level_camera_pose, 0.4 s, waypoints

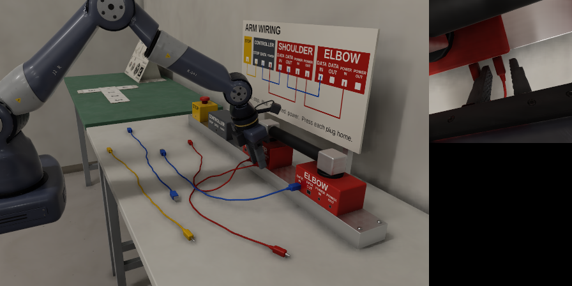R 122 402 907, 30 94 14, 43 0 -90, 29. Base. Camera 467, 0 36 93, 100 0 0
R530601477530594514543500410029 B500500500

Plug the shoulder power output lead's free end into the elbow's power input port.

R529598476530594514543500410029
